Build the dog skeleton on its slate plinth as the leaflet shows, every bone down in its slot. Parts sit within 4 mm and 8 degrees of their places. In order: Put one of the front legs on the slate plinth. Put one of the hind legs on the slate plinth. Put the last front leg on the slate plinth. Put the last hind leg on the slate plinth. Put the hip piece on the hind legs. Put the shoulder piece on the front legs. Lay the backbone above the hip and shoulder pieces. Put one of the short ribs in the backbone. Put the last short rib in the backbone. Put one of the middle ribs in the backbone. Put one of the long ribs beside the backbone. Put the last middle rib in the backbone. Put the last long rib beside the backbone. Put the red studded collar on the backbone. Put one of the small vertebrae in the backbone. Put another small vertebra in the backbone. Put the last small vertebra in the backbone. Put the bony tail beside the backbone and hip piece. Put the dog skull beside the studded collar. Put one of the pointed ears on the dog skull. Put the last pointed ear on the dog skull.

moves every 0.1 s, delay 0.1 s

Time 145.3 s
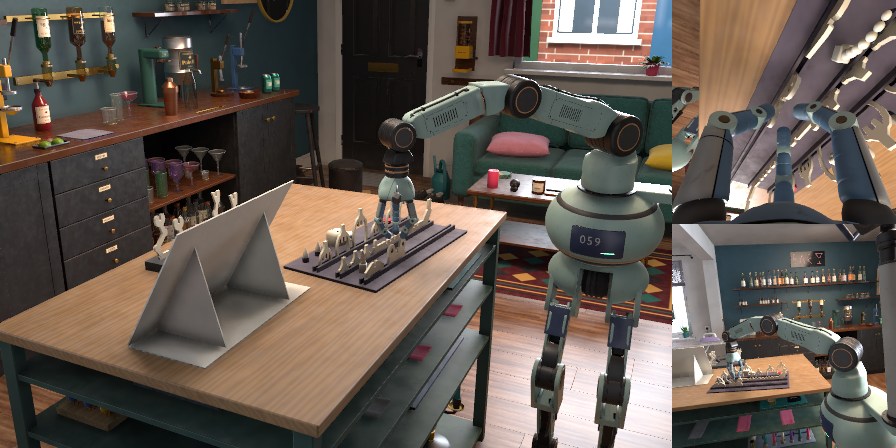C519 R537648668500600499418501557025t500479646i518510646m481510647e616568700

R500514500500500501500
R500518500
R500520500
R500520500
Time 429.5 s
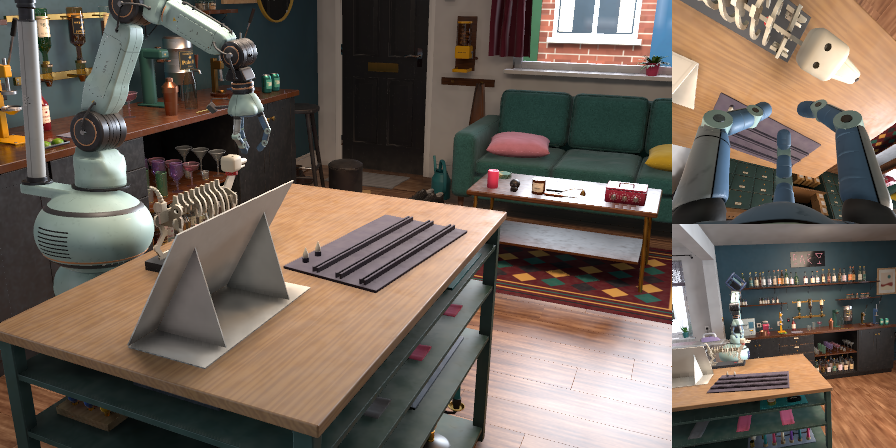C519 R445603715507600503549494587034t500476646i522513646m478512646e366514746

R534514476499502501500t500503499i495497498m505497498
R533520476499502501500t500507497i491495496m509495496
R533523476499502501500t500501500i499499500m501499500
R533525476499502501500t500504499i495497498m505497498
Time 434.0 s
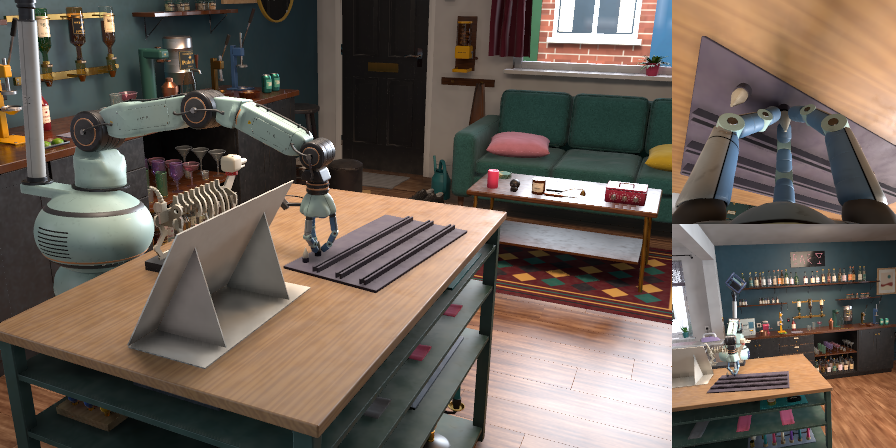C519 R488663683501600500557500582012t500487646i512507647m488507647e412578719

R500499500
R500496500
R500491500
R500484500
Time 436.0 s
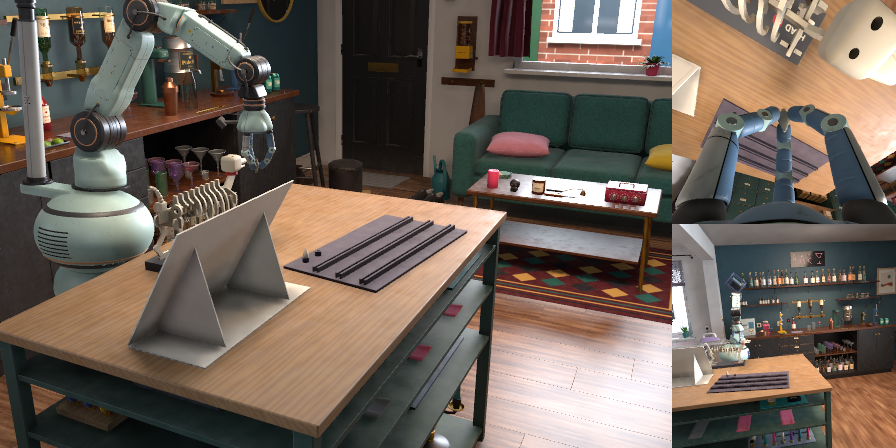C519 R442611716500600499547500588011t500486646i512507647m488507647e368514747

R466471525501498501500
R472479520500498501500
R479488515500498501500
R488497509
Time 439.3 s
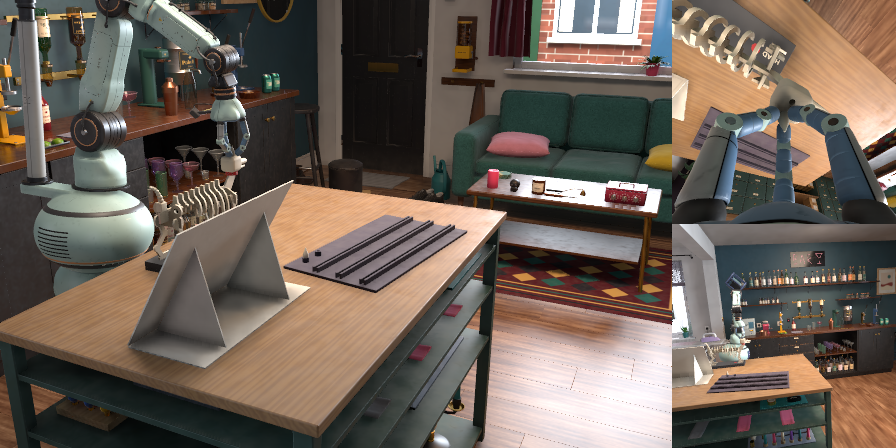C519 R428608726507600504544494589014t500484645i513507646m487507647e351508754

Rt500495501i503502500m496503500
Rt500497501i504502500
Rt500498501i503502500
hold
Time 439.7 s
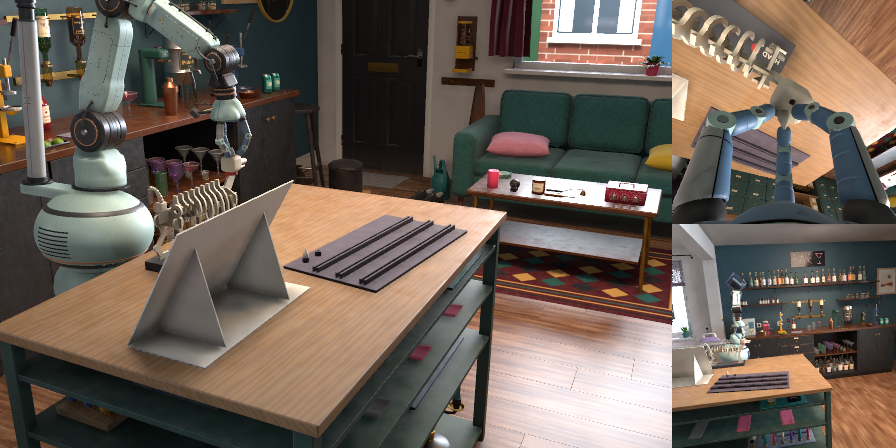C519 R428608726507600504544494589024t500479646i517510646m482510647e351508754

hold
hold
R500496500
R500491500
R502485498500499500500
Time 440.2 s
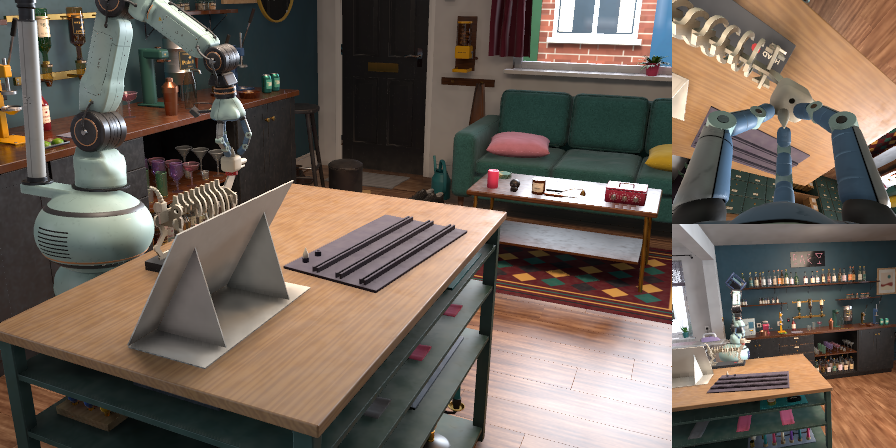C519 R428606726507600504544494589026t500479646i518511647m482511647e350508754

R505483494
R513487486500498500500
R521494478500497501500
R529504470499495502500
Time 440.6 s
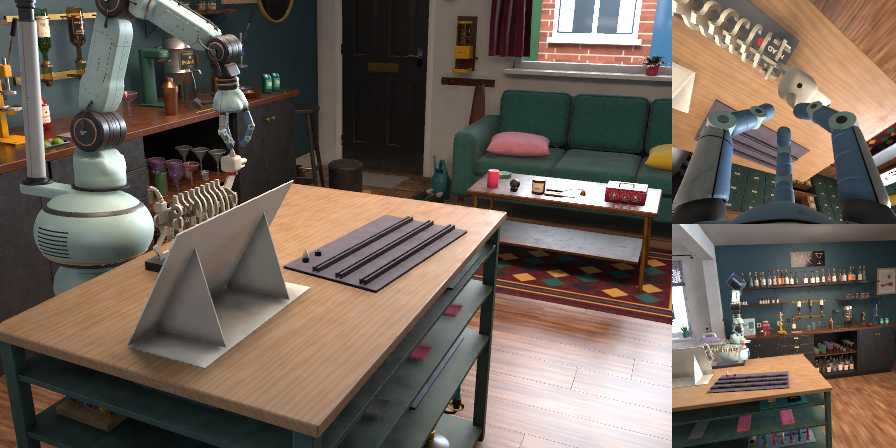C519 R432601721506600504542494591026t500479646i518511647m482511647e355509751

R533513465499494502500
R532520465500494502500
R530525466500494502500
R529530468500494503500
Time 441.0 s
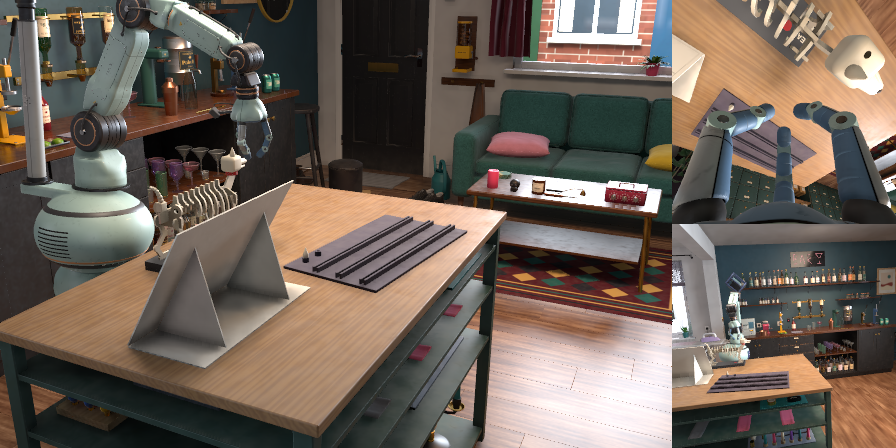C519 R446608706502600504533496594026t500479646i518511647m482511647e372517741

R528532469500494502500
R528533470499494501500
R528533471499494500500
R528534472499494500500
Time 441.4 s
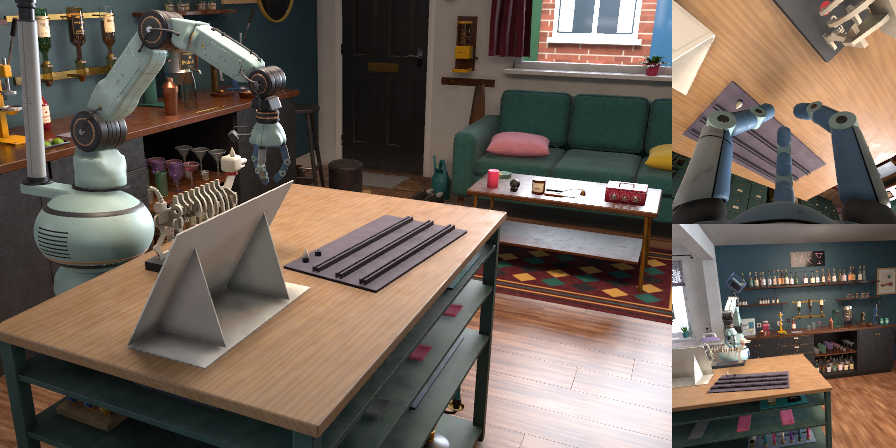C519 R458622693498600504525497597026t500479646i518511647m482511647e388531730

R528535472498494499500
R528538473498494498500
R527539475498494498500
R526540476498495498500
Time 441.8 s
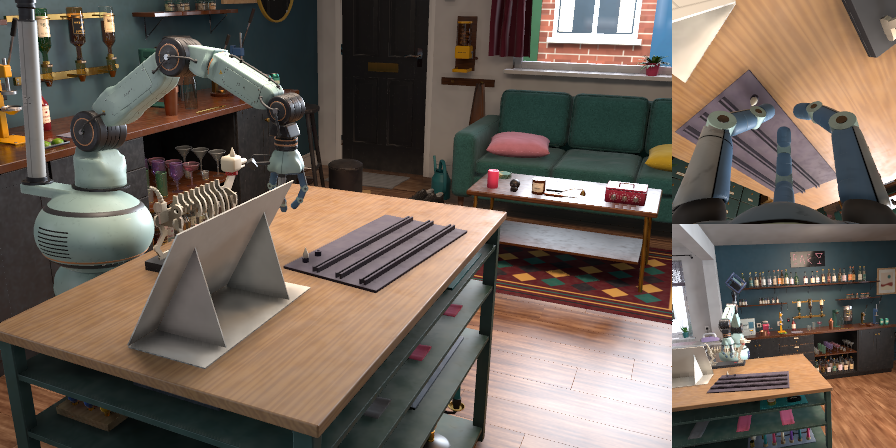C519 R470638681498600502516498599026t500479646i518511647m482511647e399549721

R525539477498495498500
R521536480499496498500
R515531486499497498500
R509523492499498499500
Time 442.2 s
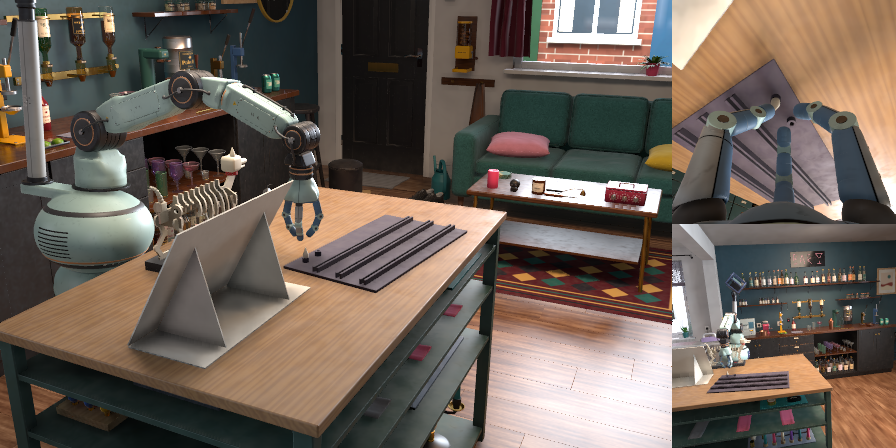C519 R478652673499600501510499599026t500479646i518511647m482511647e405564715

R504513497
R501506499
hold
R500500500
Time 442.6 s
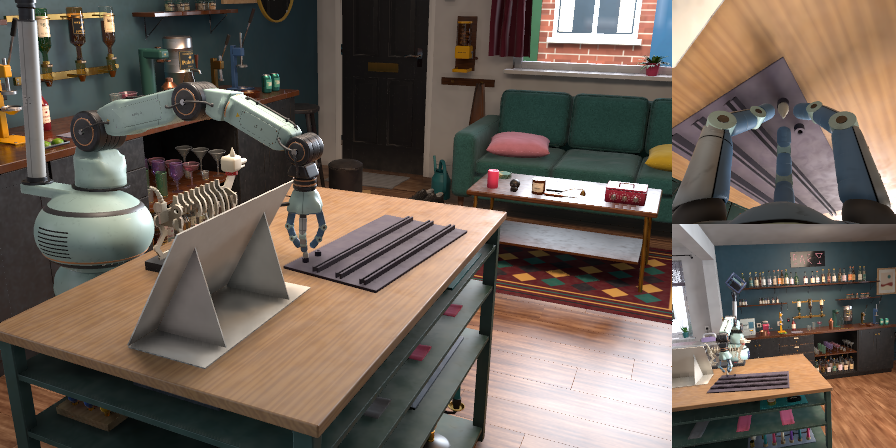C519 R480657671500600500509500600026t500479646i518511647m482511647e407572713

hold
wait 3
R501503500
R501507501
R501511501
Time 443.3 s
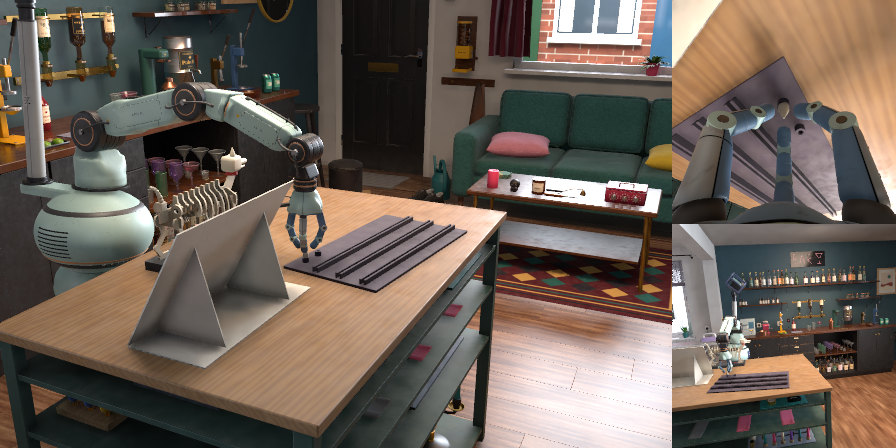C519 R480658671500600500509500600026t500479646i518511647m482511647e407572713

R501512500500500499500
R500509500
R500505500
R500503500
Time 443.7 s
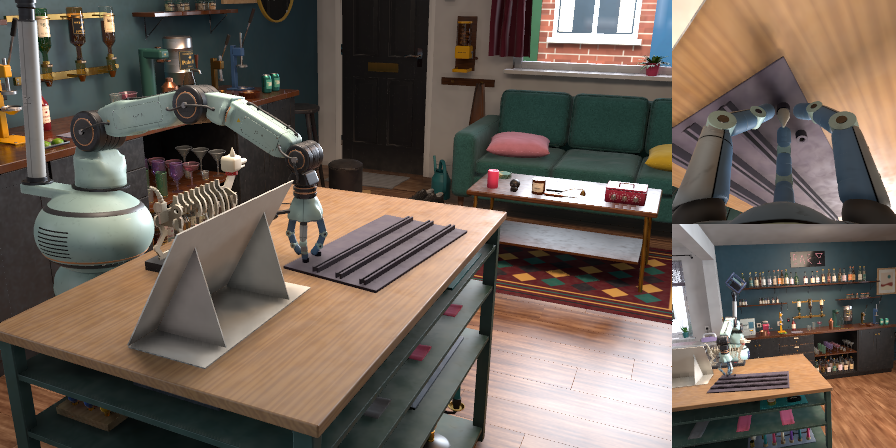C519 R480662672501600500509500600026t500479646i518511647m482511647e408574713

hold
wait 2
Rt500505501i496498500m504498500
hold
Rt500505501
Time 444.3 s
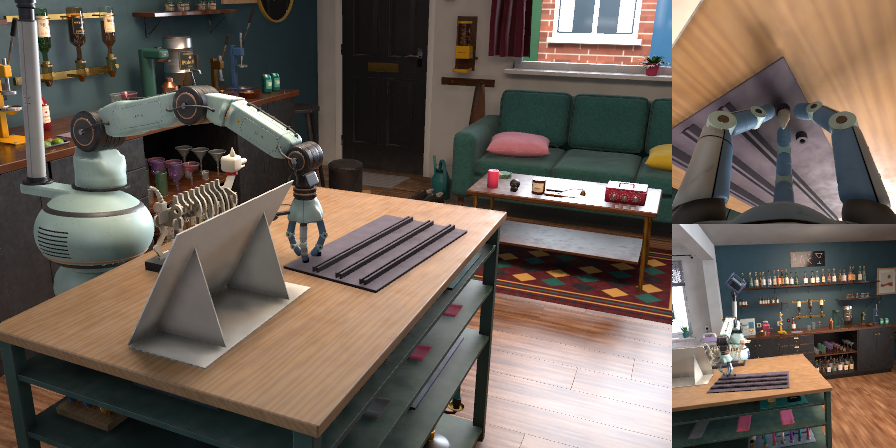C519 R480663672501600500509500600023t500481647i517510647m483510647e408574713

Rt500504500i496498500m504497500
Ri497498500
hold
Rt500502499i498499500
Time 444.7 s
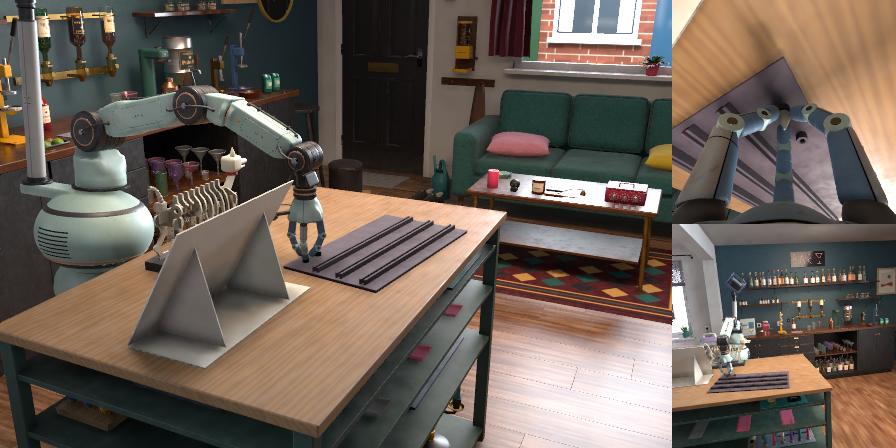C519 R480663672501600500509500600014t500485647i513508647m487507647e408574713

Rt500503498i497498500
Rt500504497i496497499
R500500500t500504497i495497498m501500499
Rt500504498i495496497m502500499
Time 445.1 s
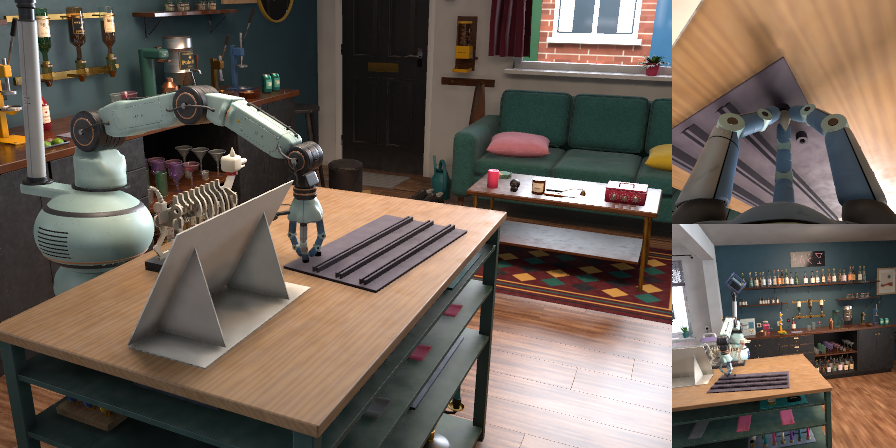C519 R480663672501600500509500600012t500486646i512507647m487507647e408574713

Rm503499499
R500499500t500504500m504499498
R500496500
R500491500
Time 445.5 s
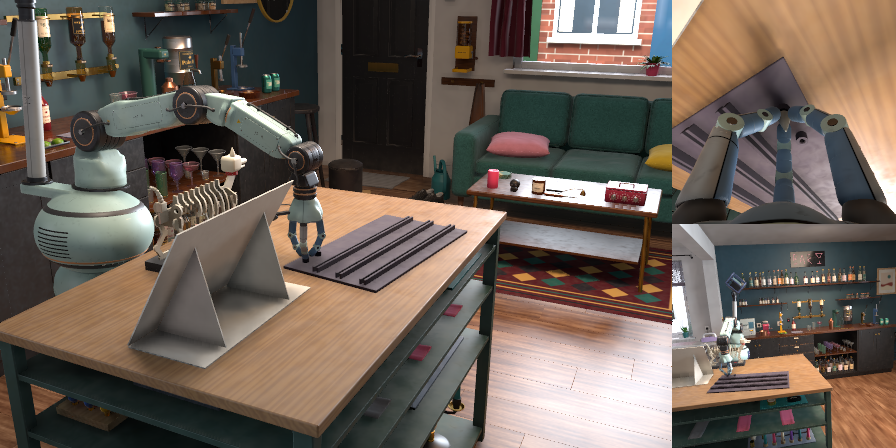C519 R480662672501600500509500600011t500487647i512507647m488507647e408574713

R500484500
R499476500
R498469502
R495463505
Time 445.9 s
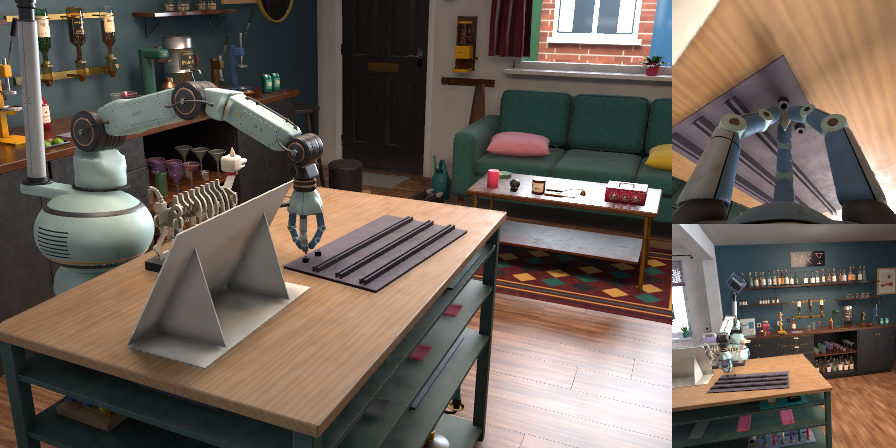C519 R480654672501600500509500600011t500487647i512507647m488508646e406568714

R492457508500499501500
R489454511
R488451513500499500500
R487450513500499500500
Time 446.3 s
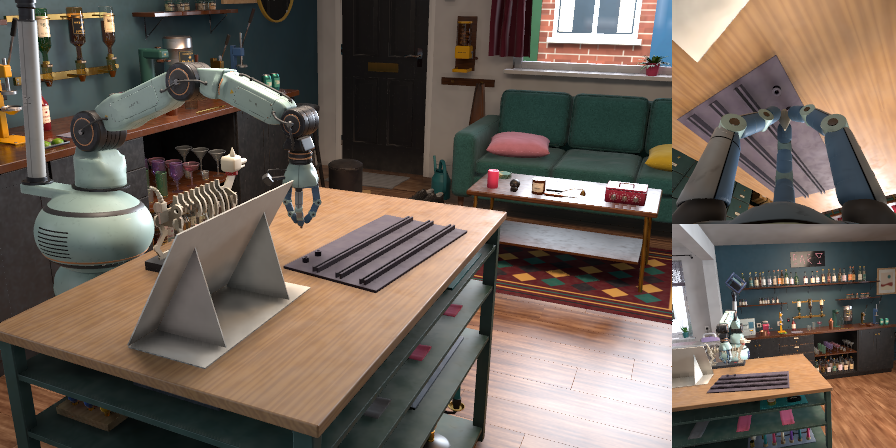C519 R477638675500600500508500600011t500487647i512507647m488508646e403557717

R486449513
R487449513500499501500
R487449514
R487449514501499501500
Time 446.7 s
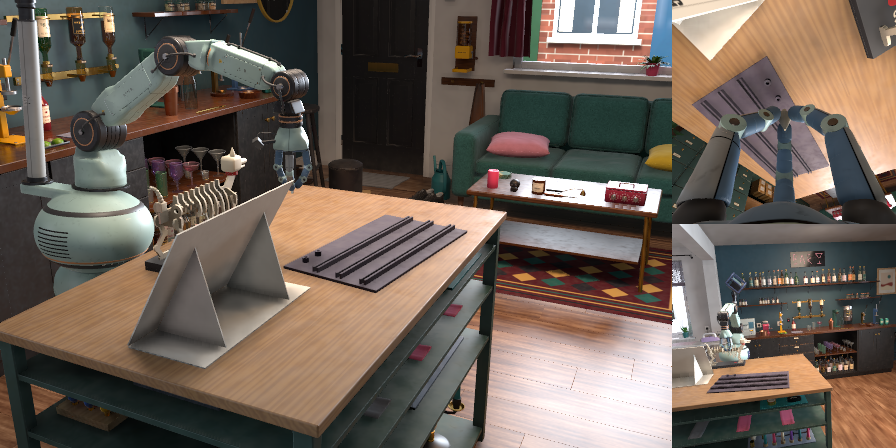C519 R470614681501600499506501600011t500487647i512507647m488508646e394539724

R486450514
R485450514500498500500
R483453517500498500500
R479457521
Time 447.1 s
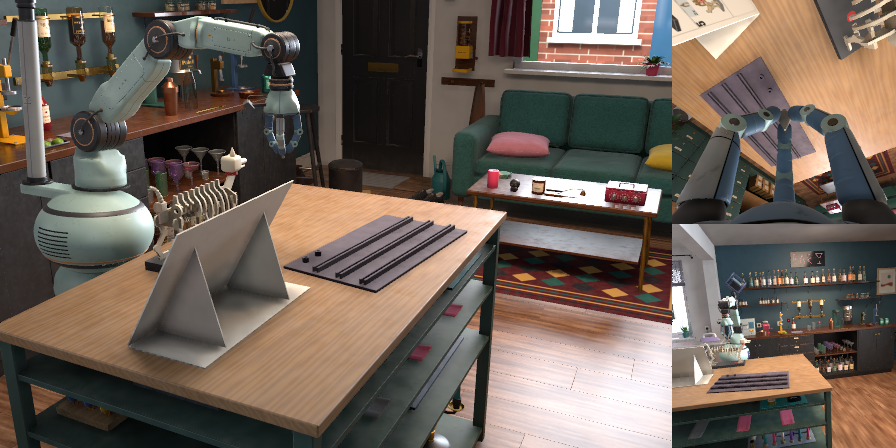C519 R464592688501600499504501600011t500487647i512507647m488508646e386530730

R475462525501498501500
R471467529500497501500
R470470531500497501500
R469471532
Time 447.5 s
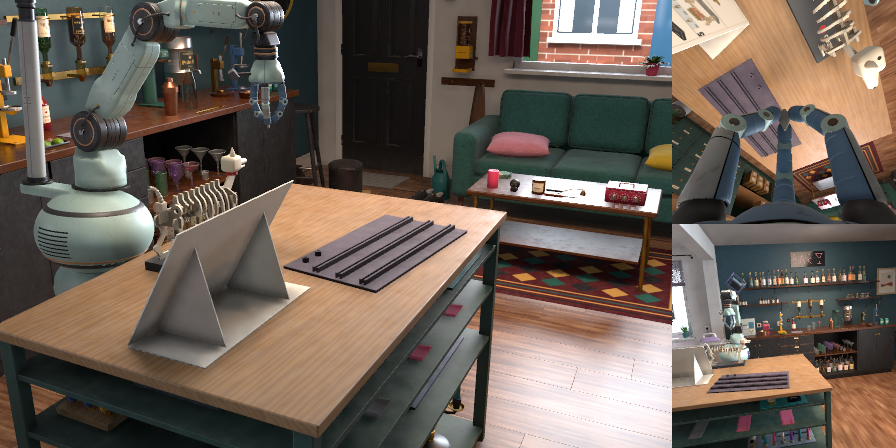C519 R453576699501600499501501600011t500487647i512507647m488508646e373518739

R469478531501498501500
R470489529501498501500
R473507527500498501500
R476523524500498500500
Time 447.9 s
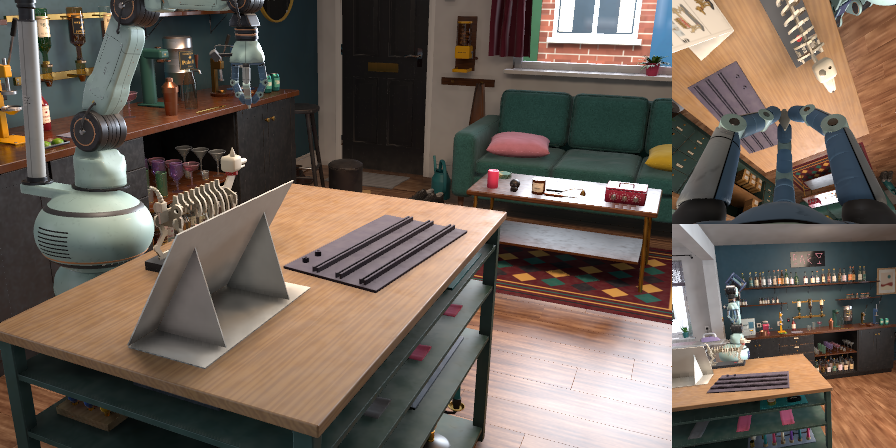C519 R440569712500600500498500600011t500487647i512507647m488508646e359511748

R477534523500498500500
R478540522500498501500
R479542522500498501500
R480541520501498500500
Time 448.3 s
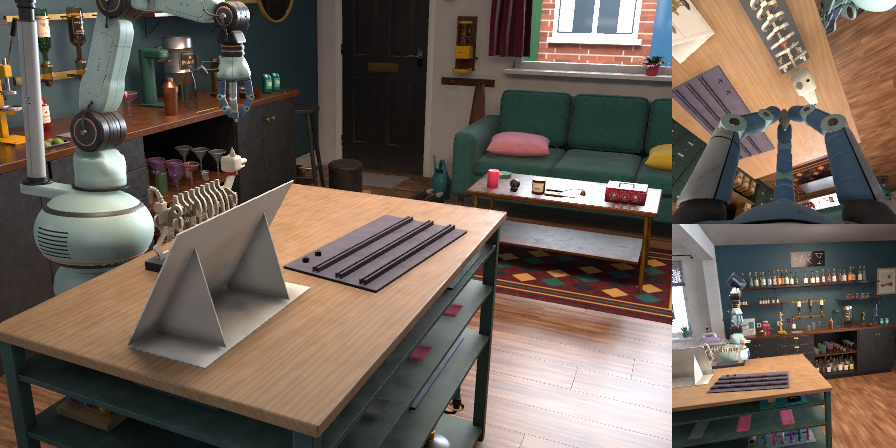C519 R431582721500600499496501600011t500487647i512507647m488508646e351508753

R483537516
R488532511
R494523506
R498515503
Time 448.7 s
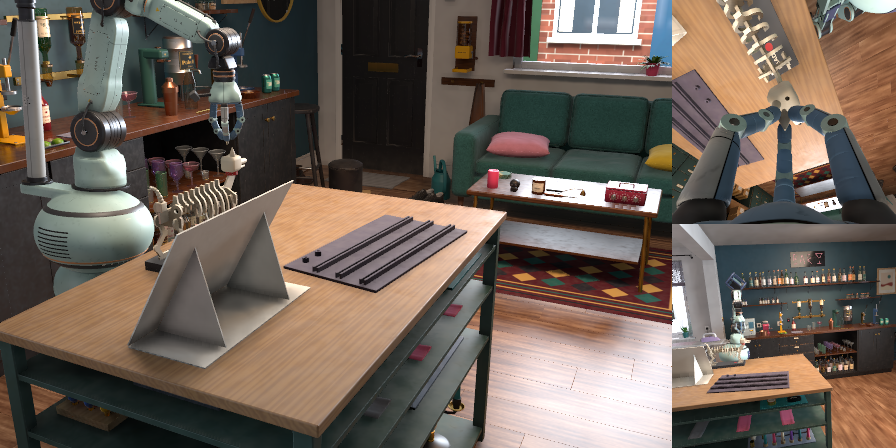C519 R423600729500600500494500600011t500487647i512507647m488508646e347507756

hold
R500501500
hold
hold
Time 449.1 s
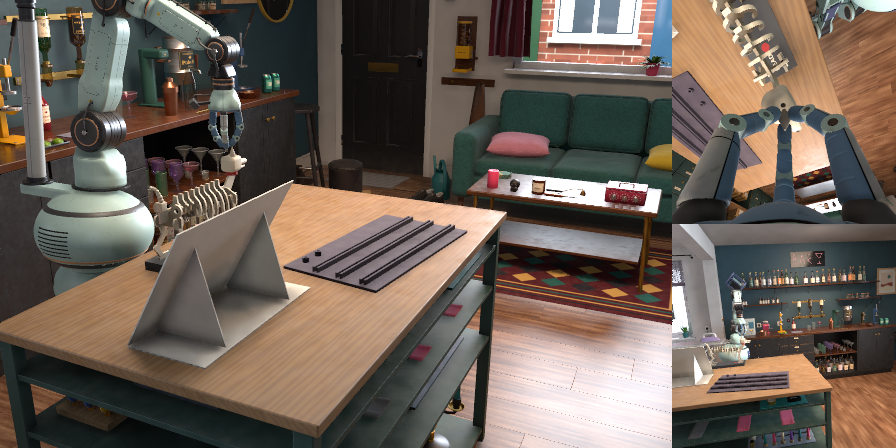C519 R423602729500600500494500600011t500487647i512507647m488508646e348507756

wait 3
R500503499500499502500
R500506499
R500508499500500502500
R500508500
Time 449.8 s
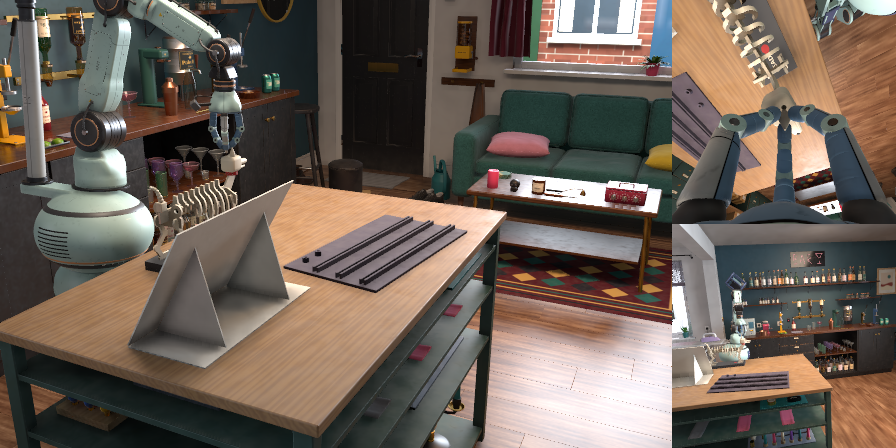C519 R423604729498600500493500600011t500487647i512507647m488508646e349507755

R500506500
R500504500
R500503500
R500501500
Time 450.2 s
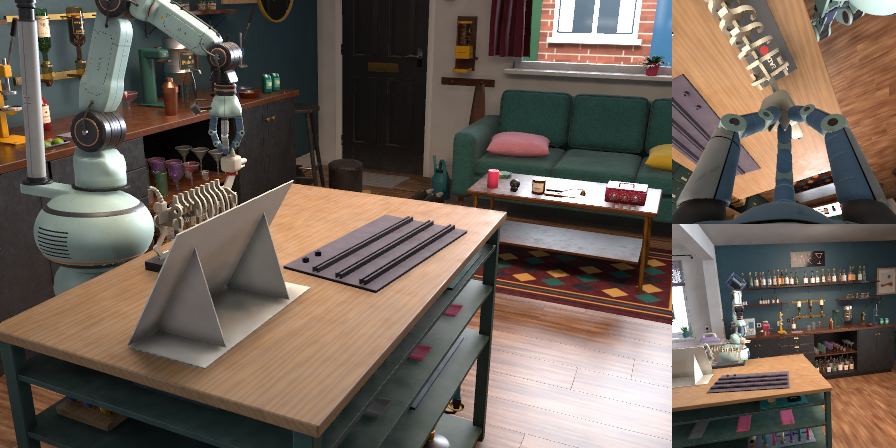C519 R423607729497600500493500600011t500487647i512507647m488508646e351508755

hold
hold
R500501500
R500503500
R500503500
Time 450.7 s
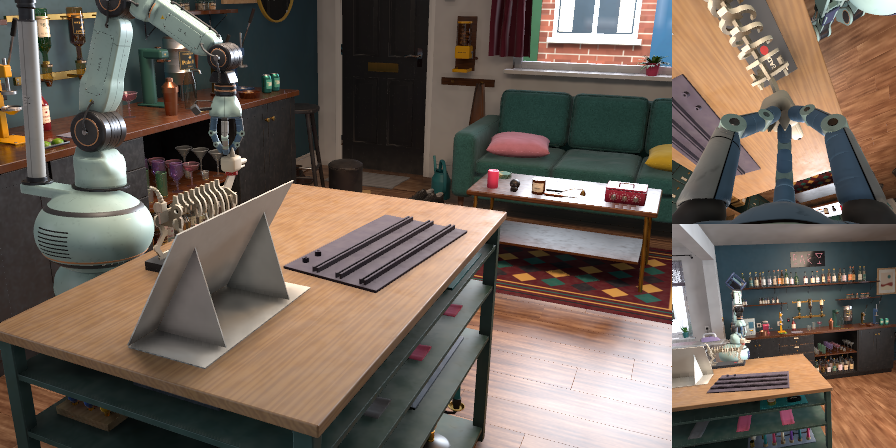C519 R423607729497600500493500600011t500487647i512507647m488508646e351508755

R500503500
hold
hold
hold
Rt500495499i504502500m496502500
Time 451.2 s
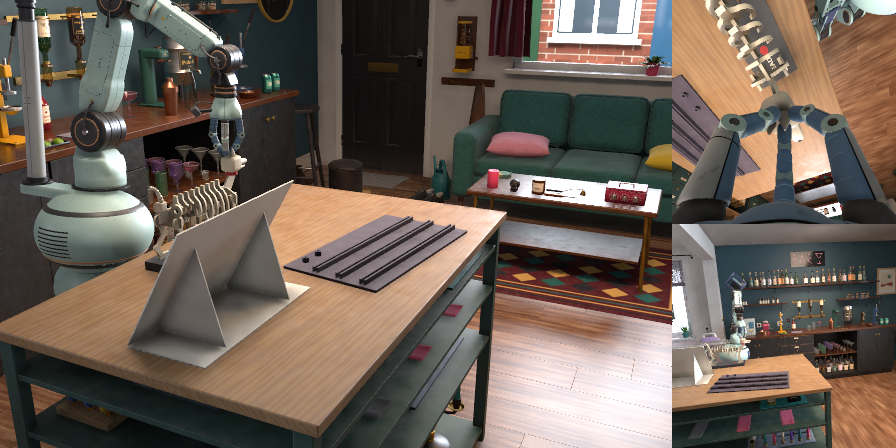C519 R423608729497600500493500600011t500487647i512507647m488508646e351508755

hold
hold
Rt500494500i504502500m496502500
Ri503502500
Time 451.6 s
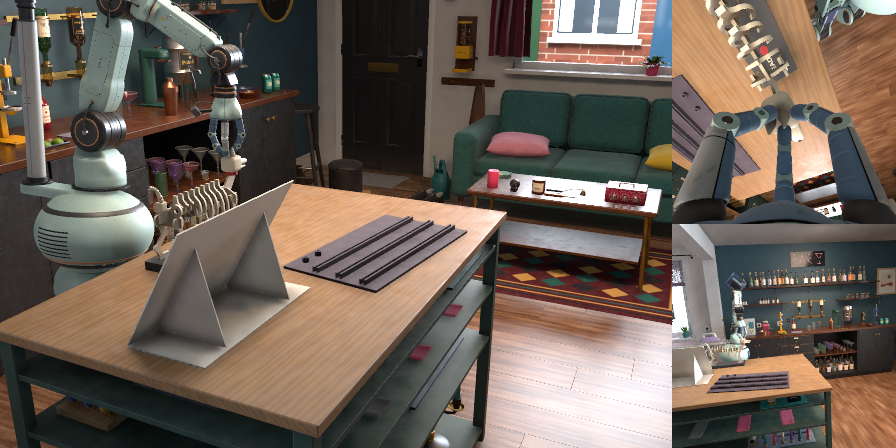C519 R423608729497600500493500600020t500482646i516509647m485509646e351508755

Rt500497500
hold
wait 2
R500496500t500488500i511506499m489506500
R500491500m488506500
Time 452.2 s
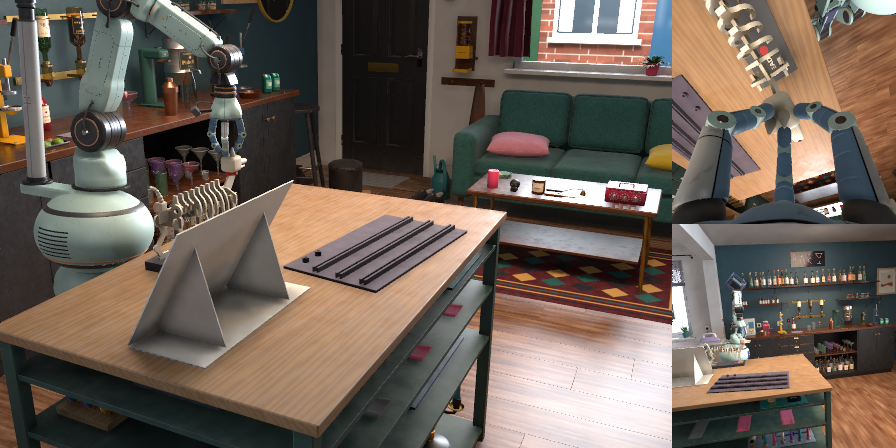C519 R423608729497600500493500600026t500478646i518511647m482511646e351508755

R498483499
R496476497t500496500i505503500
R490472492
R485470486
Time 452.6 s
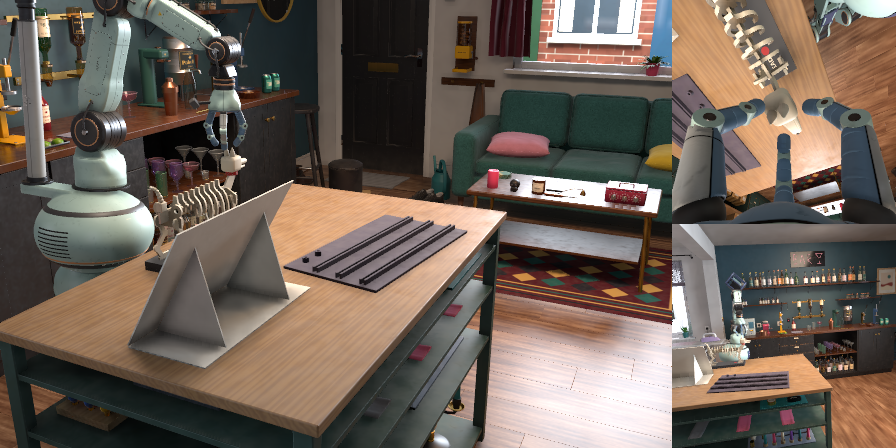C519 R422599728497600500494500600051t500467646i529517646m471517646e346507756

R479470481
R476471479
R476473479
R479476481
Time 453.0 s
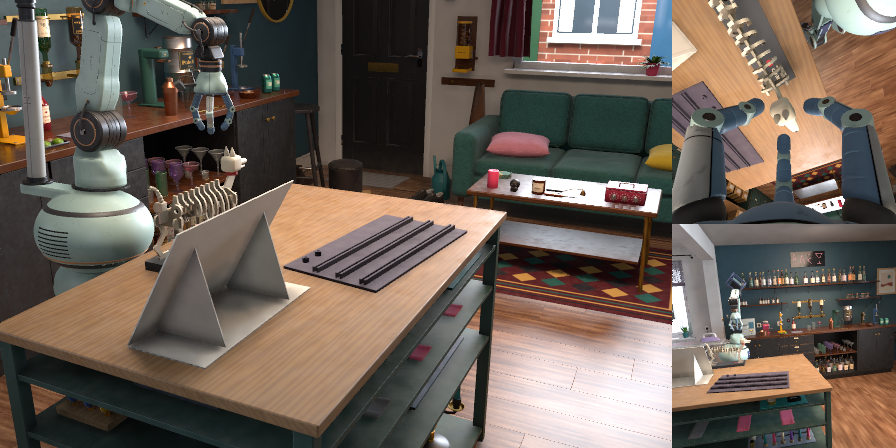C519 R413587720498600500493500600051t500466646i529517646m471517646e338505758

R484482486
R490489491
R495495496
hold
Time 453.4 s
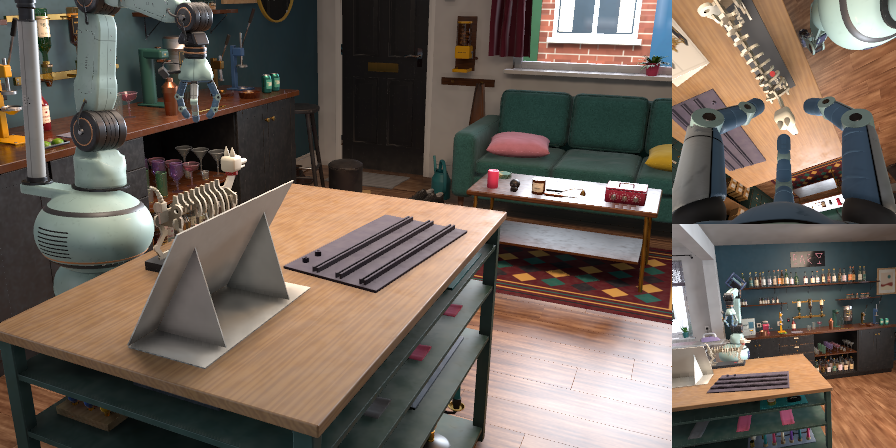C519 R406580714498600500494500600051t500466646i529517646m471517646e335505759

R500500500
hold
hold
hold
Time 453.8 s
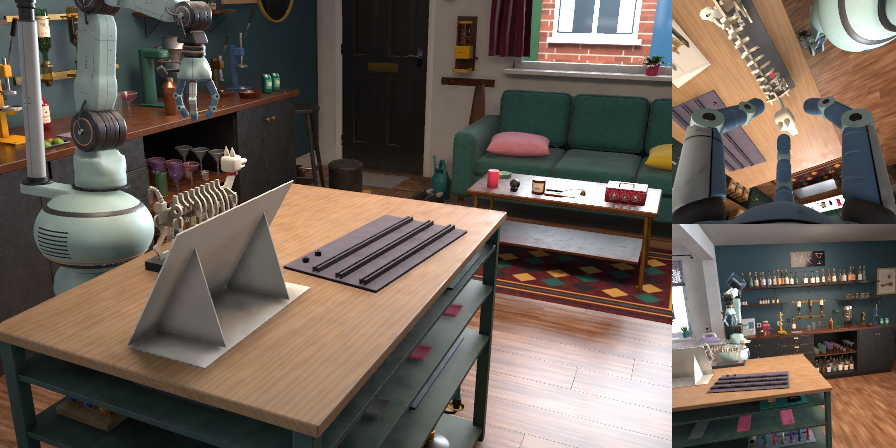C519 R406580714497600500493500600051t500466646i529517646m471517646e335505759

hold
hold
hold
hold
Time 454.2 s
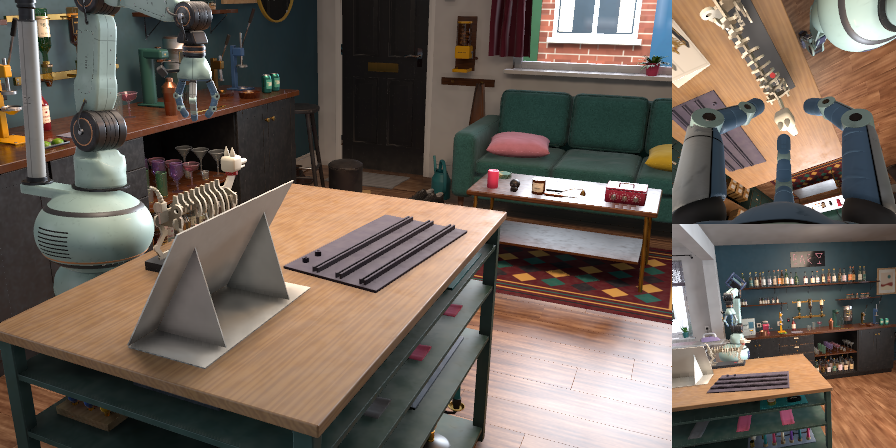C519 R406580714497600500493500600051t500466646i529517646m471517646e335505759

done
